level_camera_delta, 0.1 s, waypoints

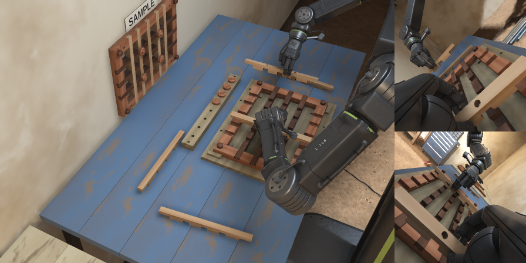R 349 995 1311, -15 97 -18, -43 -23 -87, 13, tips 12 25 104, 20 51 105, 6 51 105, -8 36 47, -18 35 43. L 281 1026 1044, 5 97 22, -42 22 -88, 13, tips 13 -25 105, 20 -51 105, 5 -51 105, -8 -36 47, -18 -35 42. Base. Camera 1102, 1 71 71, 100 -1 0

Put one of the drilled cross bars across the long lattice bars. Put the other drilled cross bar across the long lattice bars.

R499499500500500500487t501516495i499494498m499491496r500500500l501499501 L499506499500500500487t503482494i498509497m499506497r500500500l501501501 B501501500
